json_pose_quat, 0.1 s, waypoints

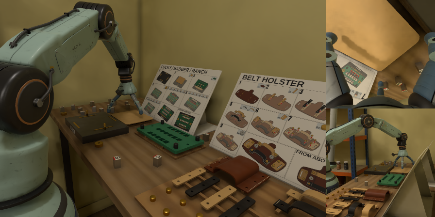R 453 458 38, 7 -2 -100, -12 99 -3, 142, tips 0 -99 135, 86 50 135, -86 50 135. Base. Camera -19 -447 337, 59 76 -27, 80 -60 3
{"arm": {"position": [0.453, 0.458, 0.038], "rotation": [0.034, -0.063, 0.997, -0.013], "gripper": 0.142, "thumb": [0.000, -0.099, 0.135], "index": [0.086, 0.050, 0.135], "middle": [-0.086, 0.050, 0.135]}, "base": [0.000, 0.000, 0.000]}

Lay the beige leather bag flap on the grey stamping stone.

{"arm": {"position": [0.454, 0.457, 0.026], "rotation": [0.033, -0.063, 0.997, -0.011], "thumb": [0.000, -0.100, 0.135], "index": [0.087, 0.050, 0.135], "middle": [-0.087, 0.050, 0.135]}}
